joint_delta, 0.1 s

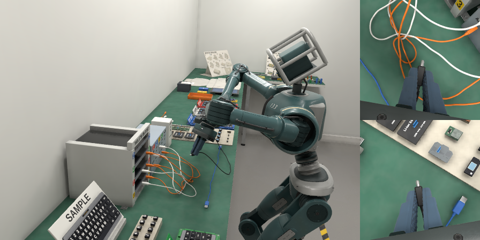R joints 115 38 -120 126 -105 87 -49, 421 -211 924, 35 -36 -87, -70 -71 1, 10. L joints 107 25 -107 115 -101 96 -46, 438 127 943, 34 36 -87, 72 -70 -1, 10. Torso joints 342. Base. Camera 253 1491 1544, 18 -93 -31, -98 -20 4

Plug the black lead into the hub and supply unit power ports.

R501521494475471460398490 L496431516439490481438490 B500500500
